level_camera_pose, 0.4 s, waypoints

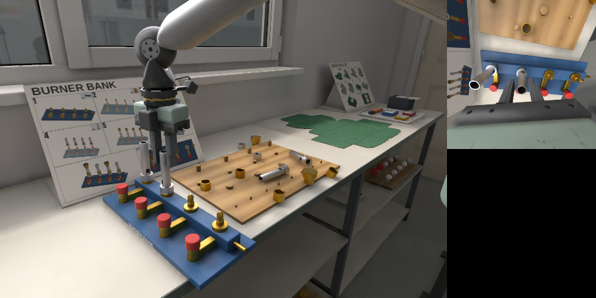R -125 230 533, 0 100 0, 84 0 -54, 29. Base. Camera 358, 0 36 93, 100 -1 0
R469557383500600500584500446029 B500500500

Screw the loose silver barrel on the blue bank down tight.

R469557383500600500599500512000
